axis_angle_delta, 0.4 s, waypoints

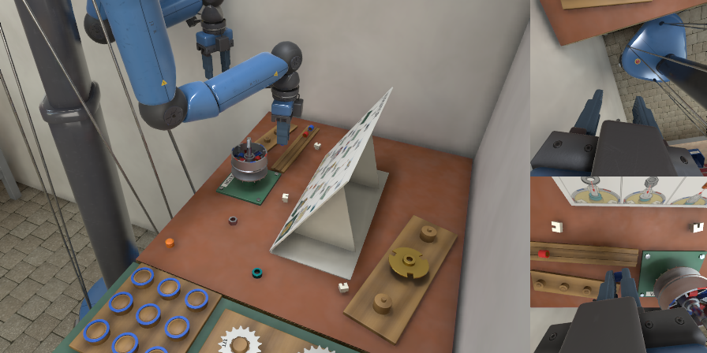R 398 -66 87, 0 0 -100, -40 -92 0, 12. L 251 180 175, 1 0 -100, -86 -50 -1, 49. Base. Camera 170 -992 704, 15 77 -62, 98 -18 1

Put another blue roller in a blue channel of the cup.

right position: -3.2 -2.4 3.6; rotation: -0.03 0.00 1.00 25.6; gripper: 1.0
left position: 0.0 0.0 0.0
base: 0.0 0.0 0.0
